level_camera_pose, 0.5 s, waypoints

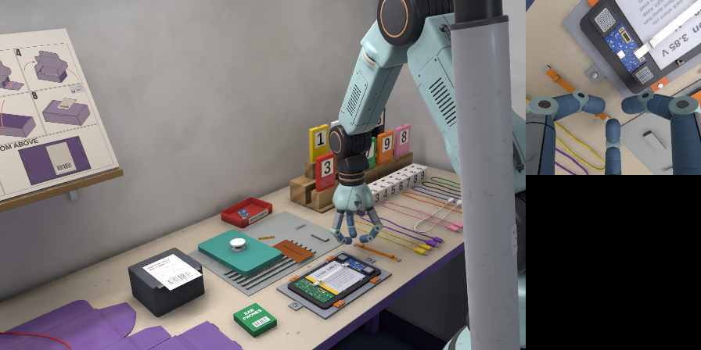R 192 586 1018, 5 100 -7, -88 8 46, 22, tips 0 -19 133, 17 10 133, -17 9 133. Base. Camera 1426, -2 37 93, 100 5 0
R548647505505600493412508546022t500500500i500500500m500500500 B500500500

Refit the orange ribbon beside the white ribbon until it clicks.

R554652513508599492426511566022
